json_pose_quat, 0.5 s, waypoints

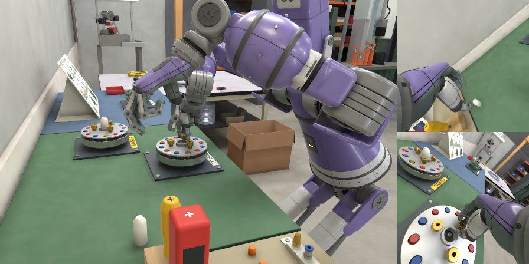R 466 -103 85, -1 0 -100, 2 -100 0, 17, tips 7 30 123, 24 63 126, 6 62 125, -10 44 56. L 614 246 246, -1 0 -100, -100 8 1, 44, tips 15 -17 124, 24 -77 126, 6 -76 125, -10 -40 66. Base. Camera 702 799 436, -28 -90 -34, -96 29 2
{"right": {"position": [0.466, -0.103, 0.085], "rotation": [0.001, 1.000, 0.010, -0.004], "gripper": 0.017, "thumb": [0.007, 0.030, 0.123], "index": [0.024, 0.063, 0.126], "middle": [0.006, 0.062, 0.125], "ring": [-0.010, 0.044, 0.056]}, "left": {"position": [0.614, 0.246, 0.246], "rotation": [0.002, 0.678, -0.735, -0.002], "gripper": 0.044, "thumb": [0.015, -0.017, 0.124], "index": [0.024, -0.077, 0.126], "middle": [0.006, -0.076, 0.125], "ring": [-0.010, -0.040, 0.066]}, "base": [0.000, 0.000, 0.000]}

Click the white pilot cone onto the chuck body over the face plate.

{"right": {"position": [0.486, -0.149, 0.115], "rotation": [0.001, 0.996, 0.089, -0.003], "gripper": 0.038, "thumb": [0.014, 0.020, 0.124], "index": [0.024, 0.074, 0.125], "middle": [0.006, 0.074, 0.125], "ring": [-0.010, 0.041, 0.065]}, "left": {"position": [0.657, 0.277, 0.144], "rotation": [0.000, 0.707, -0.707, 0.002]}}
